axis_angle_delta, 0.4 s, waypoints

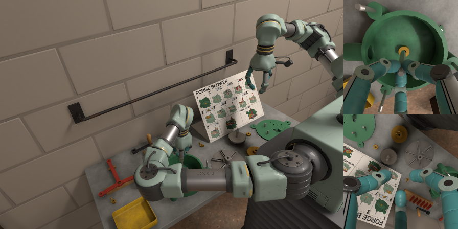R 375 -65 390, 0 0 -100, 0 100 0, 31, tips 0 -24 147, 20 12 147, -20 12 147. L 461 291 145, 12 1 -99, -5 -100 -2, 4, tips 0 10 146, 8 -5 146, -10 -6 146. Base. Camera -131 637 876, 71 -39 -59, -54 -84 -10

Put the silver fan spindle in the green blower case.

right position: 0.0 0.0 0.0; rotation: 0.67 -0.36 0.65 0.1; gripper: 3.2; thumb: 0.0 0.0 0.0; index: 0.1 0.0 0.0; middle: -0.1 0.0 0.0
left position: -1.3 0.8 -3.6; rotation: -0.02 1.00 -0.01 0.7; gripper: 0.0; thumb: 0.0 -1.2 -0.7; index: -1.5 0.9 -1.0; middle: 1.6 0.9 -1.0
